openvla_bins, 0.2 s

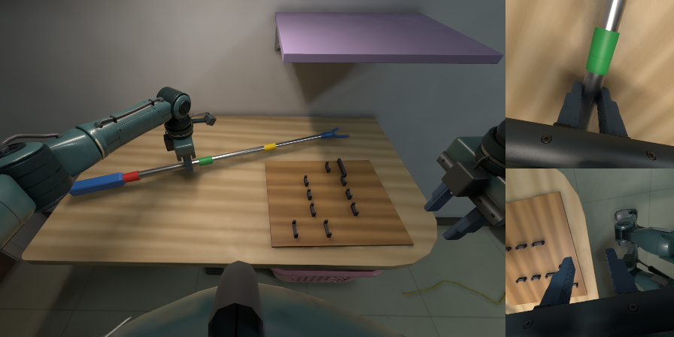R 299 78 361, -1 69 72, 6 72 -69, 40. L -192 -14 692, -5 66 75, 33 72 -61, 21. Base. Head -3 46. Camera 529, 0 -70 -72

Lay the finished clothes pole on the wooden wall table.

128 128 128 128 128 128 93 134 133 142 128 128 128 1 128 128 128 128 128
